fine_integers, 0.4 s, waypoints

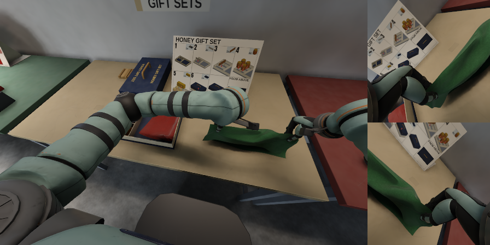R 446 -282 114, -16 0 -99, 99 2 -16, 0, tips 12 30 105, 19 41 105, 5 42 105. L 436 -38 116, -16 -1 -99, -99 -2 16, 0, tips 13 -28 104, 17 -40 105, 4 -39 105. Base. Camera 163 17 512, 56 16 -81, 22 -97 -4
44616,-28246,11379,-21185,-21556,1678,0,1247,3003,10485,1903,4070,10504,499,4247,10522,43590,-3822,11576,21573,-21172,-1630,0,1252,-2770,10445,1673,-3959,10459,371,-3902,10470,0,0,0

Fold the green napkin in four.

44074,-29273,8795,-21185,-21557,1678,0,1526,5186,9626,1609,2895,9944,361,3567,10174,44402,-4874,9285,21621,-21192,-1592,23,1455,-4871,9645,1624,-2697,9870,370,-3361,10128,8,-97,-1
